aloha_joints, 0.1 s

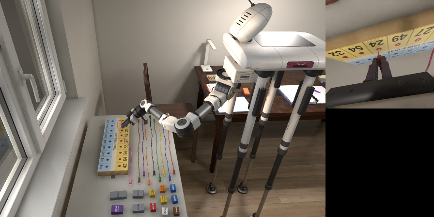R joints -44 74 101 104 -28 -66 -73, 862 -91 842, 71 -1 -70, 2 100 1, 10. Torso joints 675. Base. Camera 735 1275 1907, -8 -82 -56, -100 8 2
[-0.769, 1.284, 1.756, 1.821, -0.490, -1.153, -1.275, 0.10, 0.675, 0.000, 0.000, 0.000]

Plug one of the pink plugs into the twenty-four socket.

[-0.774, 1.276, 1.762, 1.815, -0.483, -1.144, -1.273, 0.00, 0.675, 0.000, 0.000, 0.000]
